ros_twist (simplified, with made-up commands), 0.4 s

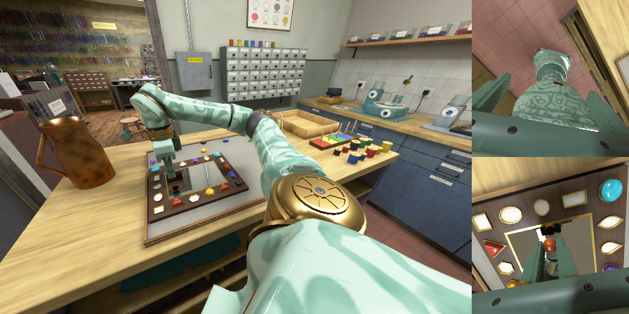R 429 -371 1128, 0 0 -100, 73 -68 -1, 17. L 337 90 1392, 0 0 -100, 0 -100 0, 110. Base. Head -68 32. Camera 90 -83 1427, 33 -79 -52, -92 -38 0

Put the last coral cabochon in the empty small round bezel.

right_twist: {linear: {x: 0.064, y: 0.077, z: -0.006}, angular: {x: -0.01, y: 0.02, z: 0.02}}
right_gripper: {position: 0.000}
left_twist: {linear: {x: 0.000, y: 0.000, z: 0.000}, angular: {x: 0.00, y: 0.00, z: 0.00}}
left_gripper: {position: 0.110}
cmd_vel: {linear: {x: 0.000, y: 0.000}, angular: {z: 0.000}}
head: {pan: 0.00, tilt: 0.00}
